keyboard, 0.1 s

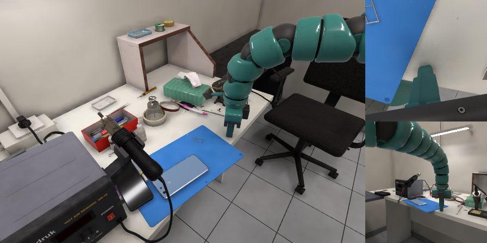R 147 460 491, 0 100 0, 23 0 97, 0. Camera 472, -1 64 77, 100 2 0

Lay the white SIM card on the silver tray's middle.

> d1 s2 q2
